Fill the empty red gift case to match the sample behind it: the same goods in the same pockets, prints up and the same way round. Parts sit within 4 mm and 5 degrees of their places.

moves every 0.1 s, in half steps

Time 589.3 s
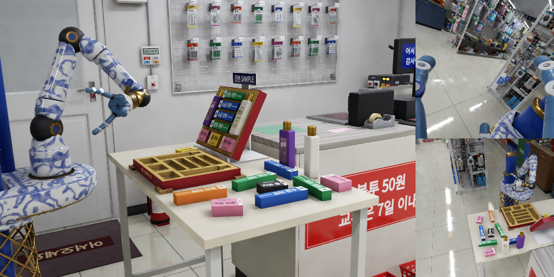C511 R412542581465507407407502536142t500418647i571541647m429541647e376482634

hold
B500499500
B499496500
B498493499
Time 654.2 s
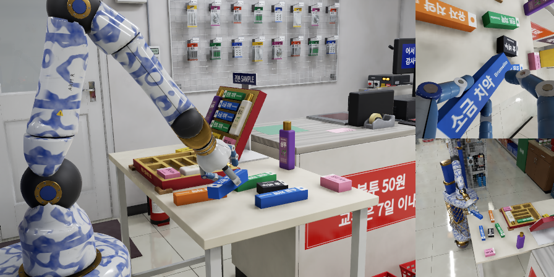C511 R512581511540571559592465481045t500474647i535520647m480514646e439477446

B537560453
B537561453
B539563450
B538562451
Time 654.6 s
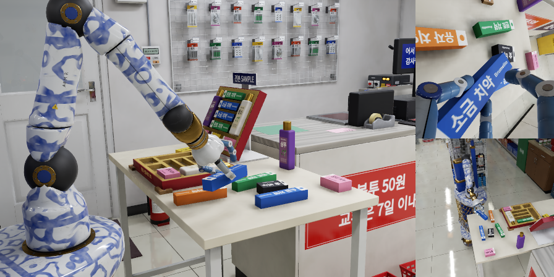C511 R511581526549571551587465466045t500474647i535520647m480514646e429477471

B538562452
B537560453
B536558454
B535556456
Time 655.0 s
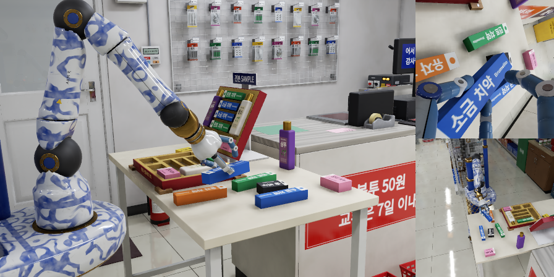C511 R511581539555571544581465454045t500474647i535520647m480514646e423477497

B533553459
B530550461
B528546464
B526543466
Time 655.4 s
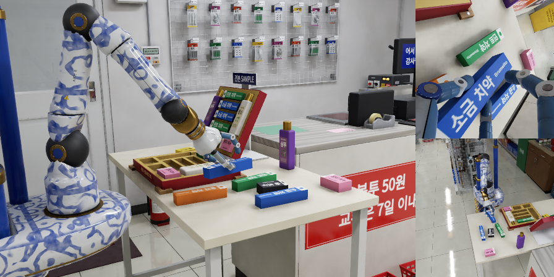C511 R514581550560571537576465445045t500474647i535520647m480514646e421477519

B523538470
B520533474
B516528478
B513523483
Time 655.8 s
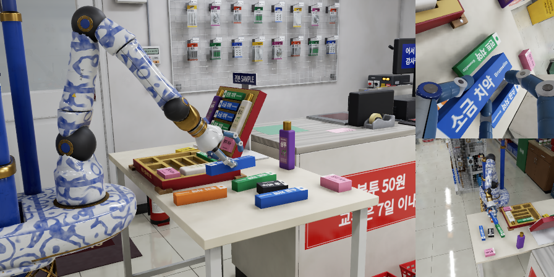C511 R516581557563571532571465439045t500474647i535520647m480514646e421477534

B510517487
B507511491
B503505496
hold
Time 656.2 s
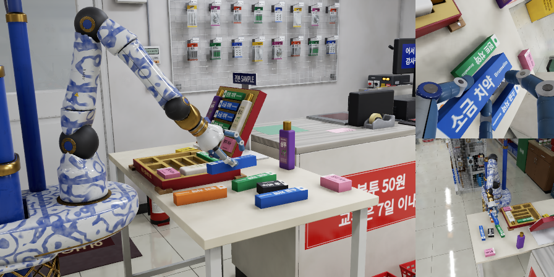C511 R517581559563571531570465438045t500474647i535520647m480514646e422477539

hold
hold
R497484505496492501500
R495470510488482502500
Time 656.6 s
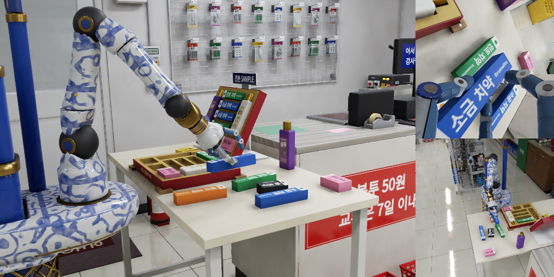C511 R516579559562572532573463442045t500474647i535520647m480514646e421476539

R491466519478468502500
R489470526470456505500
R488476531464446505500
R486480531462438505500
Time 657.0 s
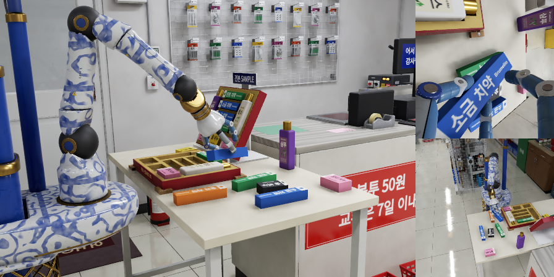C511 R514573564551579534586456473045t500474647i535520647m480514646e417476541

R487482533462434505500
R487484533463434503500
R487488535465432502500
R488490537468432503500
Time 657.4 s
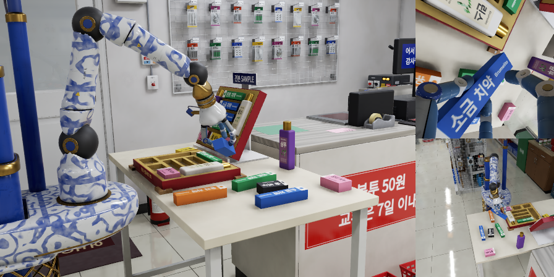C511 R511570573530590531584460535045t500474647i535520647m480514646e419476542

R488490537470430503500
R486492536471430502500
R486494536471430502500
R486494538471428502500
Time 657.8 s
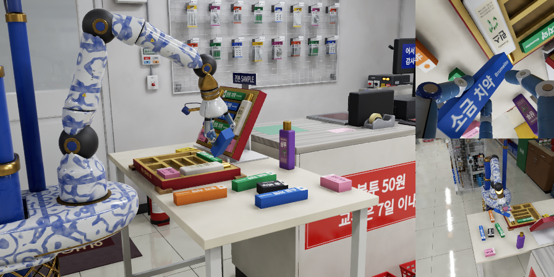C511 R507568580514597521553475581044t500474647i535520647m480514646e426478543

R488494537474428504500
R488496537476430505500
R486498538476428505500
R484498538476428505500
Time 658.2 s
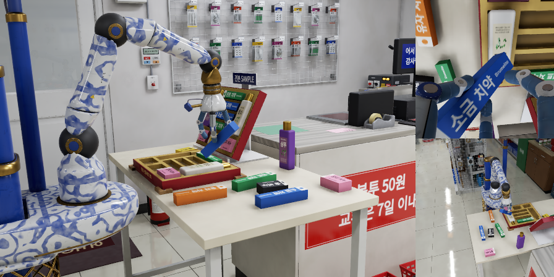C511 R504568588503600507503493600044t500474647i535520647m480514646e433480546

R486498538477428507500
R486500538478428509500
R486502538478428509500
R486502536478428509500
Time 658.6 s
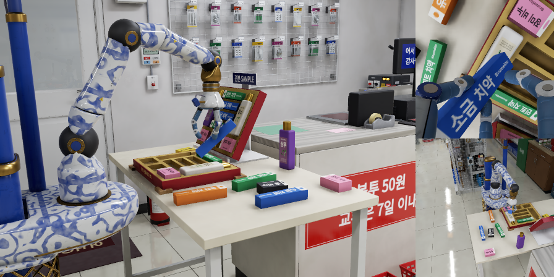C511 R502568595498600492457506590044t500474647i535520647m480514646e441484552

R486502538478428511500
R484504538479428513500
R484506536477430513500
R484506536477430513500
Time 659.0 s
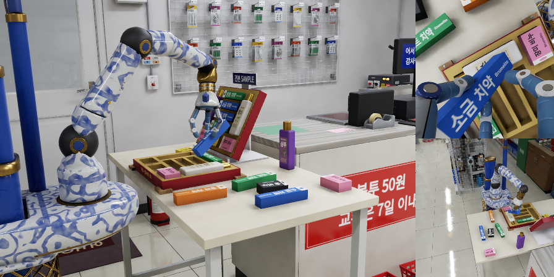C511 R498569602498596473416513552044t500474647i535520647m480514646e448489559

R484506538477430515500
R484506536475432516500e525530541
R484510536474432518500
R484512536474432518500
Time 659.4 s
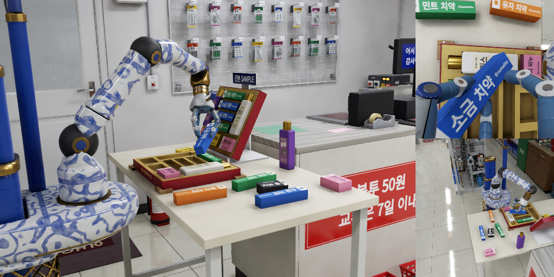C511 R495570611506589454400504494044t500474647i535520647m480514646e453496569

R484514536474434518500
R484514536472436519500
R484518536468436520500
R484522536468436520500
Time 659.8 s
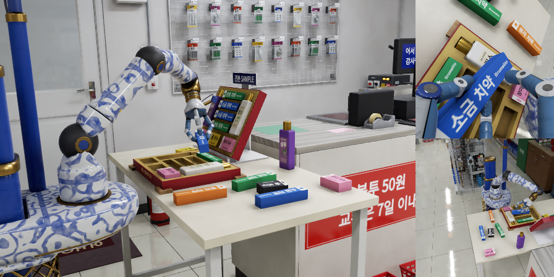C511 R492574618519579442416483449044t500474647i535520647m480514646e454503579

R484528532472446517500
R487530525475456514500
R491532517483470511500
R495528510492482507500
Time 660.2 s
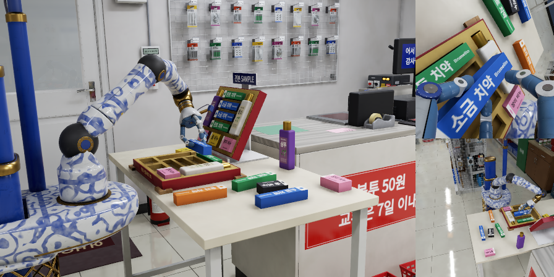C511 R490579623529571436435466432044t500474647i535520647m480514646e454509588

R497516505497492503500
R498506501
hold
hold
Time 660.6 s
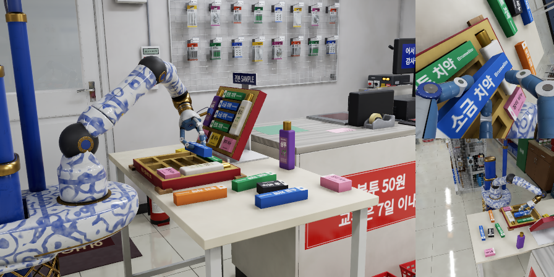C511 R490582624530571436438464430044t500474647i535520647m480514646e454510589

R500498500
hold
R499502502503500497500
R494508508511502495500
R493514512517504493500
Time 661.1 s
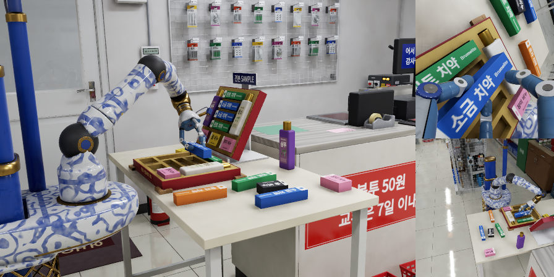C511 R489583625532573440436470429044t500474647i535520647m480514646e454510588

R492516515519506492500
R493516512513504494500
R497520505505502496500
R500524500
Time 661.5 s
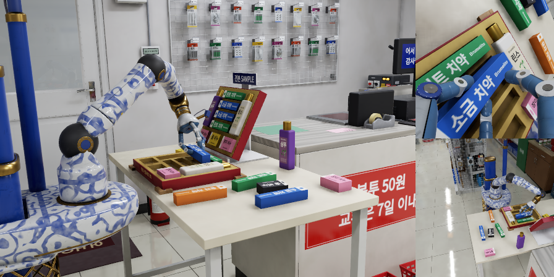C511 R488588627533576444433477429044t500474647i535520647m480514646e454509588

R499526498502500501500
R501520496
R504510493502500501500
R506504492
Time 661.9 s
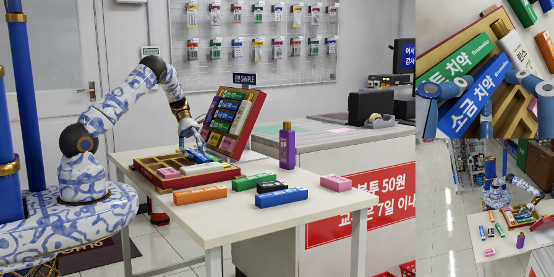C511 R488591626533577445433478429044t500474647i535520647m480514646e455510588

R503500495498500499500
R501500498495500497500
R501502502493500496500t500502500m497497501
R497502503490500495500t500504500m496496502
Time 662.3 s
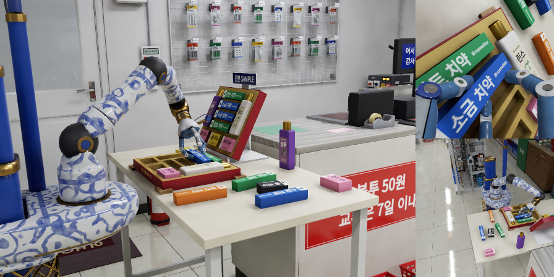C511 R489592626534575443433477430045t500474647i535520647m480514646e454511589

R497504505490500495500t500505500m495494502
R497504505493500496500t500507499m498491501
Rm503490498
Rt500505497m508488495
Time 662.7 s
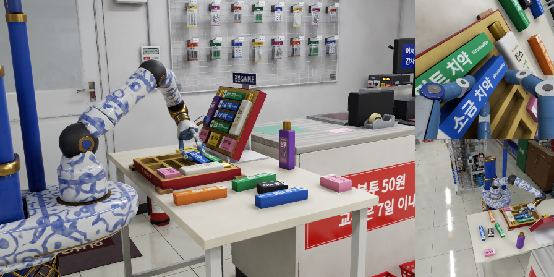C511 R488592626536571439432475431047t500476647i535520647m474514649e454513592

hold
hold
R506498500495500512500t500500499
R512496498490498524500
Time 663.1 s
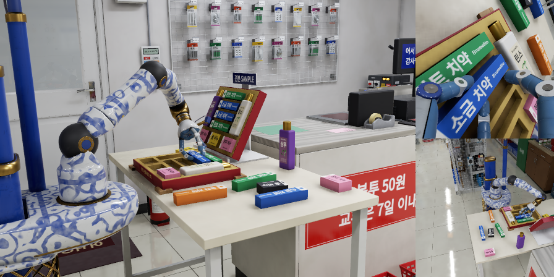C511 R489592626532571437434469431047t500473647i535520647m476512648e454514592

R510498499491498517500
R506500498t500505499
R502504499496500499500t500507499
R501504502t500510499
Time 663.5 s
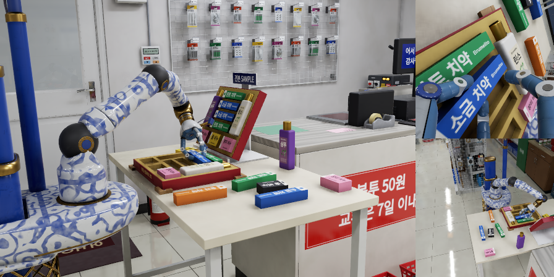C511 R489592626529570434437463432047t500474647i535520647m475512648e455517594

R499502504497500497500
R499502502497500497500
hold
hold
hold
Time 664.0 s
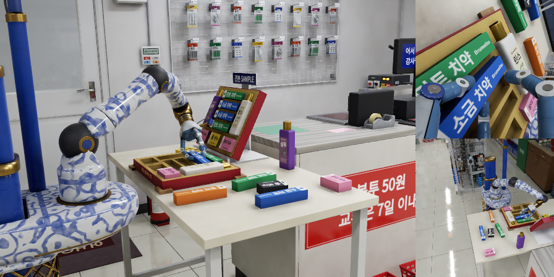C511 R489592627530569434436463433046t500476648i535520647m474513648e455518595

R500474500
R498454501
R498464499
hold
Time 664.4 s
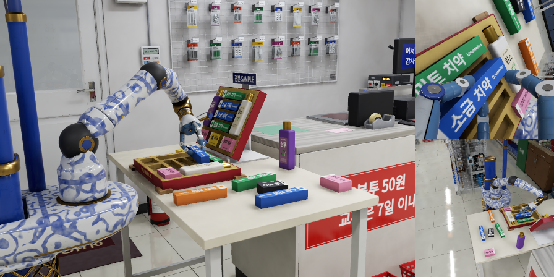C511 R489586627530569434436463433047t500475648i535520647m473512648e454516594

R502498499
hold
hold
hold
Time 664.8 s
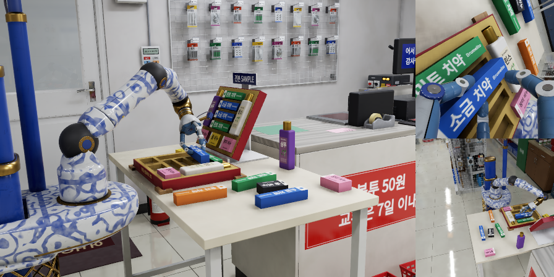C511 R489586627530569433436463433047t500475648i535520647m473512648e454516594

R500500500504492501500
R500504500509486503500e506482477
R499514498507490504500
R499520498505496503500
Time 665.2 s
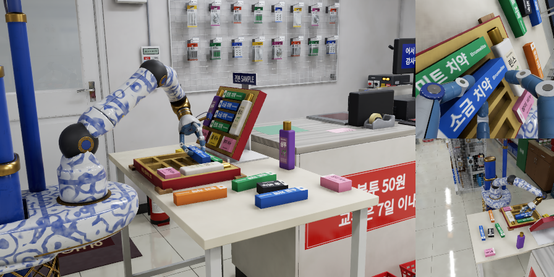C511 R489588627533572438441465427047t500475648i535520647m473512648e455514591

R501514496
R503506491
R504502493
R503502497496500499500
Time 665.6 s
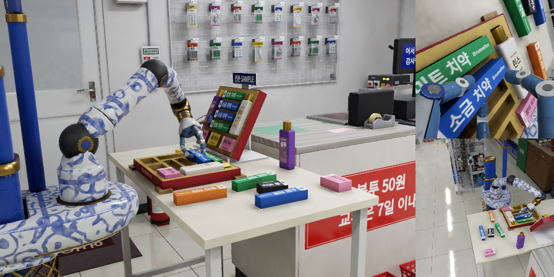C511 R489590626533572439442465427047t500475648i535520647m473511648e455513590

R502504499493500496500
R499506502490500495500
R497510505490500495500
R499512504493500496500
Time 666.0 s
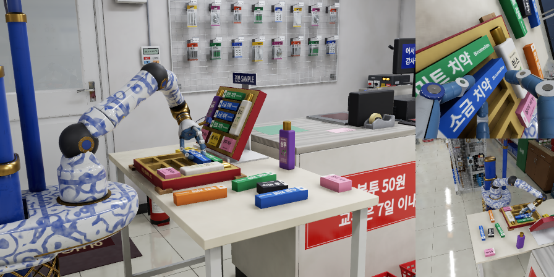C511 R489591626535568435441462429047t500475648i535520647m473511648e454516594

R499506502
hold
hold
R500500500
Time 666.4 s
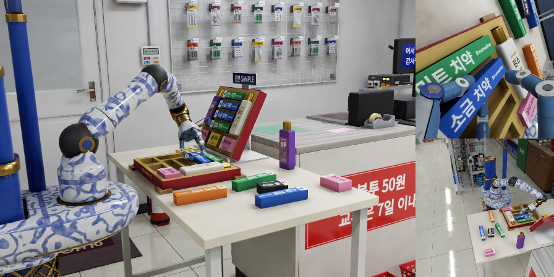C511 R489592627536566434440462429047t500475648i535520647m473511648e454518595

Rt500500499m507493497
Rm502498499
R501498498t500499500m499500500
Ri501501500m499501500
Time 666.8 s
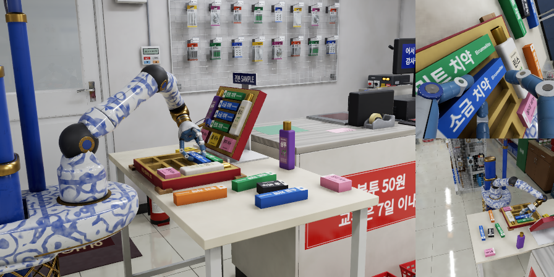C511 R489592626536566434440462429049t500474648i535520647m471512648e454517595

R502496499t500499500i502501500m498501500
R500492500t500498500i503502500m498501500
R500488500t500493499i506503500m495504499
R500480500t500486499i509505500m493507499
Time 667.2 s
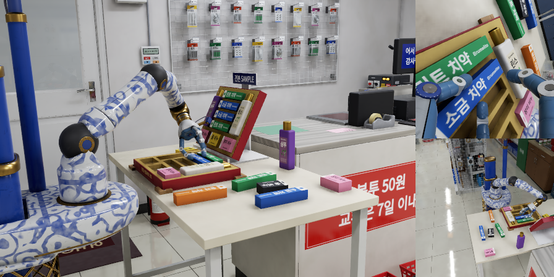C511 R489590627536566434440462429057t500469648i539522647m468514648e454517595

R501472498502502499500t500483499i513507500m490509499
R512462492507512496500t500482499i515509499m488510499
R527458486516526491500t500483499i516509499m487510499
R543462477525540486500t500482499i516510499m485510499
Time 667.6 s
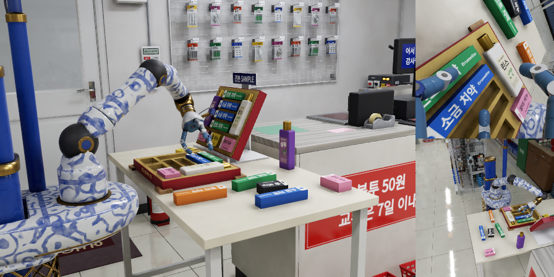C511 R492583625532569435433468433091t500450647i553531647m457524647e454513591

R555468469532552482500t500482500i516510500m484510500
R561474467534560481500t500486500i512507500m487508500
R561480467534562481500i505503500
R563484467534564480500i500499500
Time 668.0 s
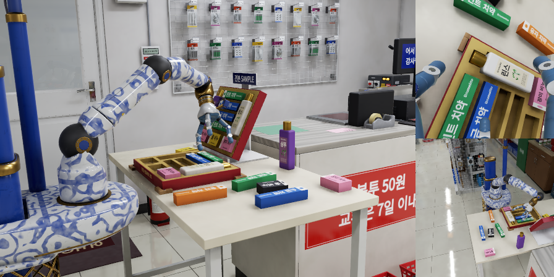C511 R504578618515581444407493464129t500432646i570540647m441534647e459510583

R563488465532564480500i497498500
R561488465530566481500i497498500
R561490465528566481500i496498500e528504460
R563492465526568484500i496498500
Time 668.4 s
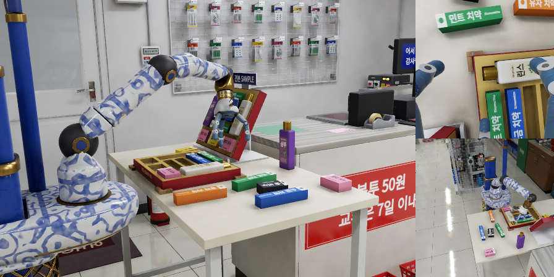C511 R519576610503592462403511520126t500431646i565537647m440535647e464510574

R561494465527568486500i496498500
R559494468525568484500i496498500
R561494465525570484500
R561496465525570486500
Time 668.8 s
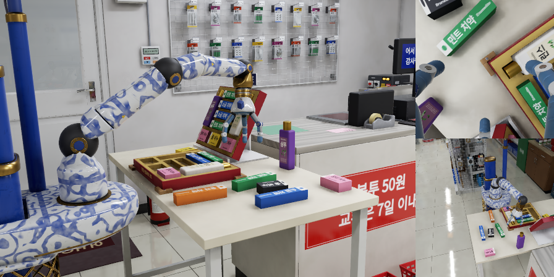C511 R531575604498597478423513563123t500431646i561535647m440535647e469512567

R560496463524570489500
R559498466524570489500
R561498465524572491500
R561498465524572491500
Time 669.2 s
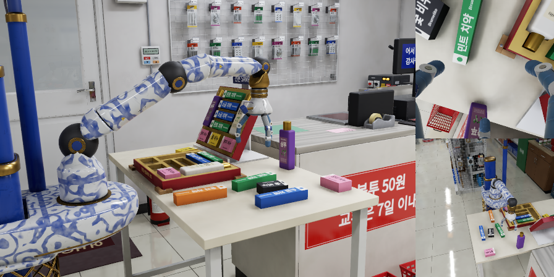C511 R543574597499600497468502595123t500431646i560535647m440535647e473515560

R559500466525572493500
R557500466525570493500
R561502465527572494500
R559504466527570494500
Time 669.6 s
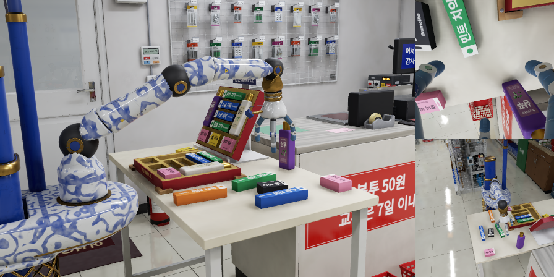C511 R558575590508598517527481594123t500431646i560535647m440535647e476517553

R559504466528570496500
R559502466528570496500
R559506466530570497500
R559506466532570497500
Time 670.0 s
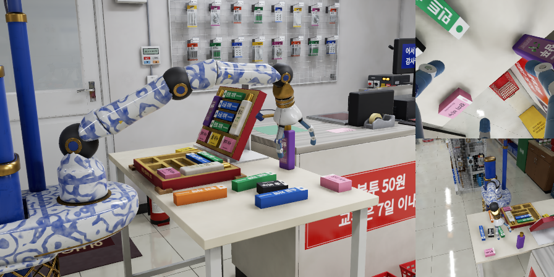C511 R571576582523593530570463561123t500431646i560535647m440535647e478519546

R559508466532568497500
R557510468532566497500
R557510468534566496500
R557514468537564497500
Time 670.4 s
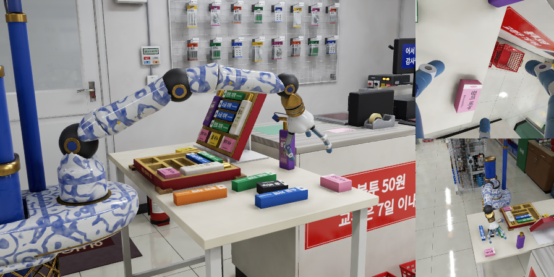C511 R584577575541584536588453510123t500431646i560535647m440535647e478520540

R559516468539564497500
R559520468540562494500
R555522469540560494500
R550528473536554495500
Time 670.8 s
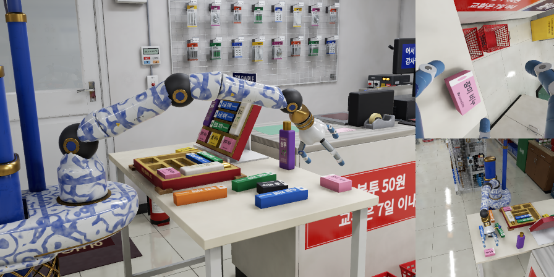C511 R597582568560571536579456456123t500431646i560535647m440535647e480523536

R543532477530544495500
R529532485521530494500
R517530493513516494500
R506518498505506496500
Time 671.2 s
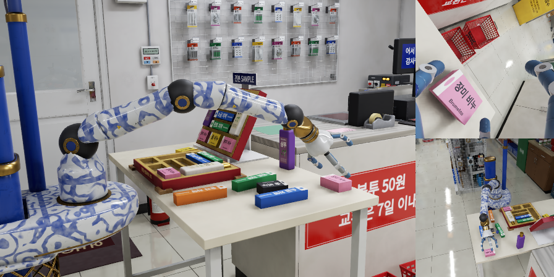C511 R603587565568565534567462437123t500431646i560535647m440535647e482527535

hold
R501500502500500500500
R501500502
hold
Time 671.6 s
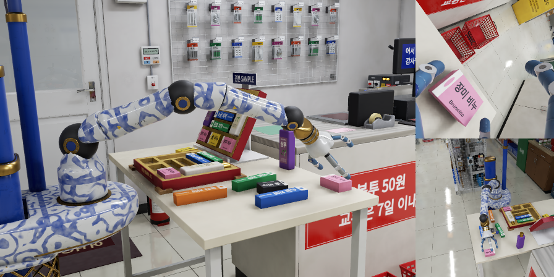C511 R603588565569564534567462436123t500431646i560535647m440535647e482528535

R499500498
R499512496
R500526494500502500500
R503530495
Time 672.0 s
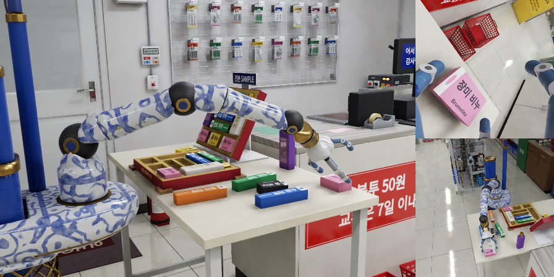C511 R603592564569564533566462435123t500431646i560535647m440535647e482529534

R503528497
R502522499
R502514501
R502508501
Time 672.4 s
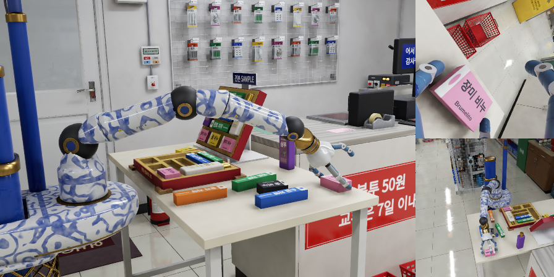C511 R604596564569564533566462435123t500431646i560535647m440535647e483532534

hold
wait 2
Rt500513501m510494501
hold
Rt500512500m510494500
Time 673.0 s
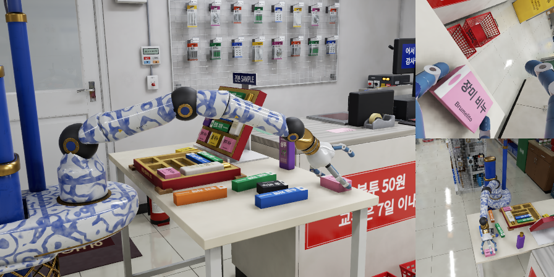C511 R604596564569564533566462435112t500440647i560535647m446531648e483533534

Rt500508499m507496499
Rt500507499
Rt500508498m505497499
Rt500509498m507494499
